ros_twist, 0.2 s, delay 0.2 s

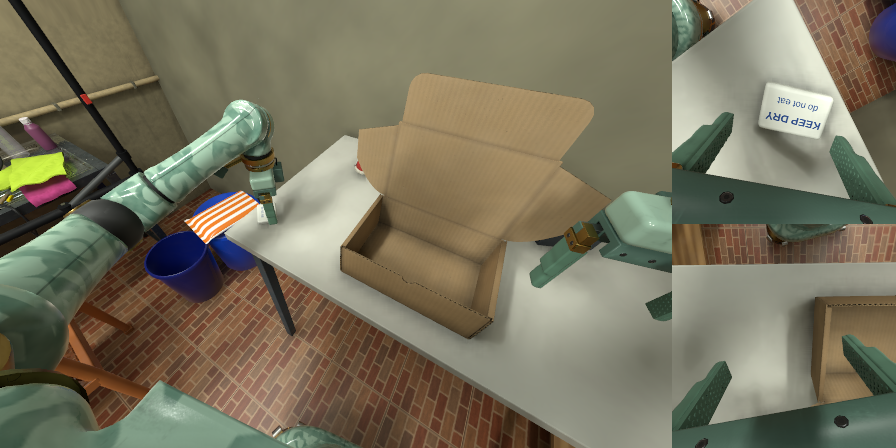R 408 -219 197, 0 0 -100, 0 100 0, 110. L 548 332 38, -1 0 -100, 84 55 -1, 96. Base. Camera 183 27 455, 64 23 -74, 33 -94 0

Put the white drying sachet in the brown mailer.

right_twist: {linear: {x: 0.000, y: 0.000, z: 0.000}, angular: {x: 0.00, y: 0.00, z: 0.00}}
right_gripper: {position: 0.110}
left_twist: {linear: {x: 0.002, y: 0.006, z: 0.000}, angular: {x: 0.00, y: 0.00, z: 0.00}}
left_gripper: {position: 0.096}
cmd_vel: {linear: {x: 0.000, y: 0.000}, angular: {z: 0.00}}
